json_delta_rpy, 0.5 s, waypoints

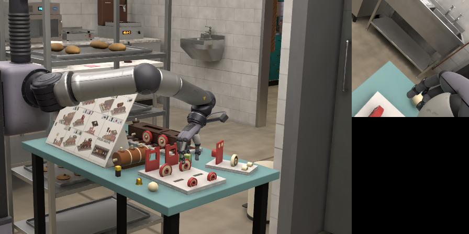R 439 -372 100, 0 -15 -99, -100 -1 0, 30, tips 12 10 104, 13 69 105, 5 37 63, -8 34 55. Base. Camera -693 -1583 615, 64 73 -22, 75 -66 2

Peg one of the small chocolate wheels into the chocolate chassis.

{"arm": {"position": {"x": -1.0, "y": -10.9, "z": -59.7}, "rotation": {"roll": -0.6, "pitch": -0.1, "yaw": -0.2}, "thumb": {"thumb_x": -0.2, "thumb_y": -0.4, "thumb_z": 0.0}, "index": {"index_x": -0.7, "index_y": 0.0, "index_z": 0.3}, "middle": {"middle_x": 0.0, "middle_y": 0.0, "middle_z": 0.1}, "ring": {"ring_x": 0.0, "ring_y": 0.0, "ring_z": 0.1}}, "base": {"forward": 0.0, "left": -0.2, "turn_left": 0.0}}
